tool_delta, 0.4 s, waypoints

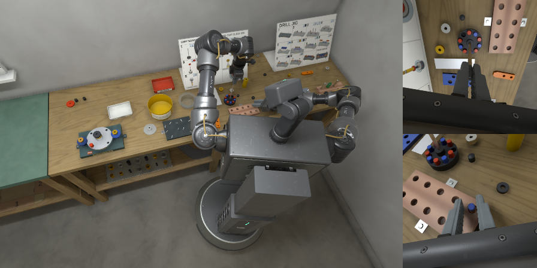R 395 1202 883, -64 64 43, 56 0 83, 21. L 240 1048 926, 0 100 0, 8 0 -100, 7. Base. Camera 1244, 4 88 48, 100 -4 0

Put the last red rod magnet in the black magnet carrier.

R499501501500500500487 L500500499500500500494 B500500500
